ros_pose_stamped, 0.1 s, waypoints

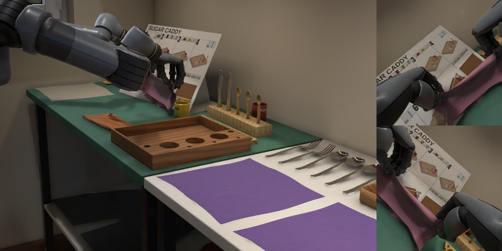R 673 -208 907, 27 -5 -96, 94 -18 27, 0, tips 17 35 122, 24 48 124, 6 45 123, -13 47 121. L 735 -37 923, 23 -12 -97, -86 45 -26, 0, tips 18 -44 122, 25 -58 123, 6 -51 125, -13 -51 121. Base. Camera -591 -1310 1264, 74 61 -29, 64 -77 2
right_pose: {position: {x: 0.6726, y: -0.2084, z: 0.9071}, orientation: {x: 0.765, y: 0.630, z: 0.087, w: 0.106}}
right_gripper: {position: 0.0000}
right_thumb: {thumb_x: 0.0169, thumb_y: 0.0353, thumb_z: 0.1219}
right_index: {index_x: 0.0235, index_y: 0.0479, index_z: 0.1241}
right_middle: {middle_x: 0.0056, middle_y: 0.0453, middle_z: 0.1235}
right_ring: {ring_x: -0.0126, ring_y: 0.0471, ring_z: 0.1213}
left_pose: {position: {x: 0.7354, y: -0.0369, z: 0.9233}, orientation: {x: -0.514, y: 0.848, z: -0.110, w: 0.068}}
left_gripper: {position: 0.0000}
left_thumb: {thumb_x: 0.0180, thumb_y: -0.0437, thumb_z: 0.1221}
left_index: {index_x: 0.0246, index_y: -0.0583, index_z: 0.1232}
left_middle: {middle_x: 0.0056, middle_y: -0.0515, middle_z: 0.1248}
left_ring: {ring_x: -0.0129, ring_y: -0.0512, ring_z: 0.1209}
base: {forward: 0.0000, left: 0.0000, turn_left: 0.000}

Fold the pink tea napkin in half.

right_pose: {position: {x: 0.6709, y: -0.2084, z: 0.9022}, orientation: {x: 0.764, y: 0.629, z: 0.090, w: 0.112}}
right_thumb: {thumb_x: 0.0222, thumb_y: 0.0684, thumb_z: 0.1056}
right_index: {index_x: 0.0215, index_y: 0.0256, index_z: 0.1118}
right_middle: {middle_x: 0.0056, middle_y: 0.0361, middle_z: 0.1185}
right_ring: {ring_x: -0.0130, ring_y: 0.0470, ring_z: 0.1214}
left_pose: {position: {x: 0.7336, y: -0.0359, z: 0.9152}, orientation: {x: -0.514, y: 0.848, z: -0.110, w: 0.068}}
left_gripper: {position: 0.0005}
left_thumb: {thumb_x: 0.0223, thumb_y: -0.0759, thumb_z: 0.1030}
left_index: {index_x: 0.0232, index_y: -0.0425, index_z: 0.1160}
left_middle: {middle_x: 0.0056, middle_y: -0.0387, middle_z: 0.1185}
left_ring: {ring_x: -0.0130, ring_y: -0.0512, ring_z: 0.1210}
